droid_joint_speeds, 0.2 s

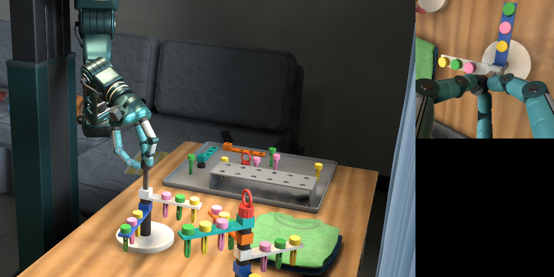R joints 62 41 98 35 -83 154, 434 -449 199, 38 -17 -91, -85 32 -42, 14, tips 0 -19 151, 11 6 150, -13 7 150. Torso joints 537. Base. Camera 965 -1640 702, -28 90 -32, 95 32 5

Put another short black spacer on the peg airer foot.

[-0.03, 0.18, -0.12, -0.01, 0.09, -0.01, 1.00, 0.000, -0.013, 0.008, 0.014, 0.010, 0.009, -0.019, 0.012, 0.010, -0.002, 0.000, 0.000, 0.00]
